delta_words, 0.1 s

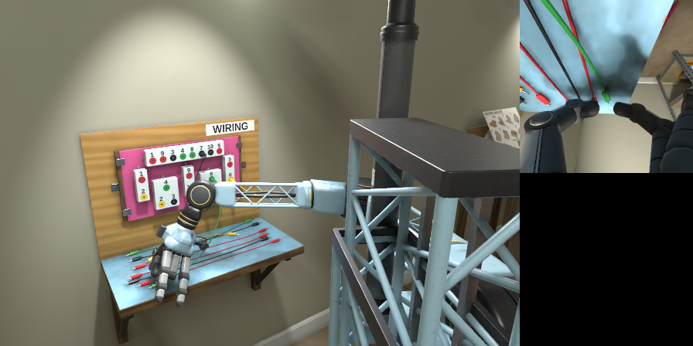R -305 577 871, -49 83 -27, 49 0 -87, 21, tips 0 -23 158, 30 124 157, 0 21 160, -30 124 157. Base. Camera 1342, 0 29 96, 100 1 0

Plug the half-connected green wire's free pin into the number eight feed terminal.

R down 16 tipaway 0t500500500i500500500m500500501r500499500 B500500500
